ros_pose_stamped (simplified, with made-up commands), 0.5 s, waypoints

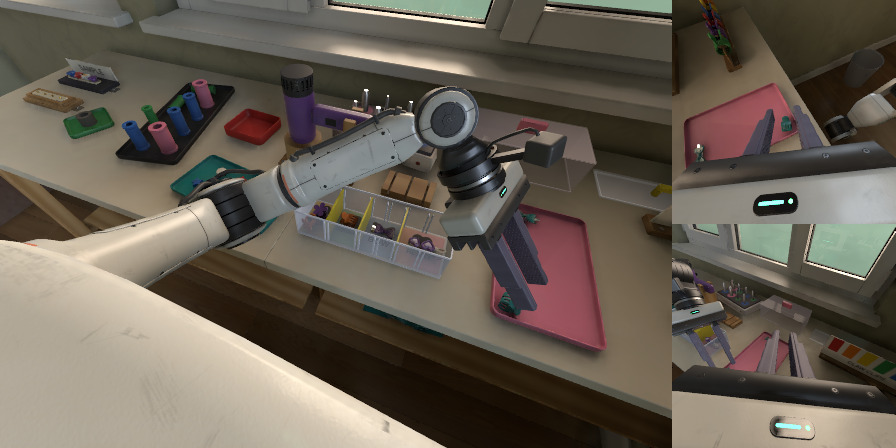R 465 -273 228, 78 45 -43, 50 -87 0, 18. L 406 -130 67, -19 -69 -70, -97 26 0, 37. Base. Head 25 52. Camera 138 32 424, 56 27 -78, 43 -90 0
right_pose: {position: {x: 0.4651, y: -0.2733, z: 0.2285}, orientation: {x: -0.816, y: -0.217, z: -0.518, w: 0.139}}
right_gripper: {position: 0.0180}
left_pose: {position: {x: 0.4059, y: -0.1295, z: 0.0671}, orientation: {x: 0.561, y: -0.730, z: 0.237, w: 0.310}}
left_gripper: {position: 0.0369}
base: {forward: 0.0000, left: 0.0000, turn_left: 0.000}
head: {pan: 0.444, tilt: 0.902}

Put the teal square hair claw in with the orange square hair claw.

left_pose: {position: {x: 0.4055, y: -0.1298, z: 0.0324}, orientation: {x: 0.568, y: -0.723, z: 0.243, w: 0.308}}
base: {forward: -0.0002, left: 0.0000, turn_left: 0.000}
